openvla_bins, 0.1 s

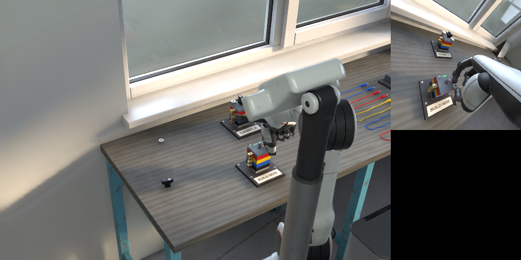R 251 63 1672, 3 79 62, 23 -60 76, 0, tips 14 51 155, 35 79 158, 9 63 98, -14 59 89, -30 58 79. Base. Camera 1128, 0 -81 -59

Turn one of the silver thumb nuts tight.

128 128 128 128 128 128 0 129 128 127 127 128 127 128 128 128 128 128 128 128 128 128 128 128 128
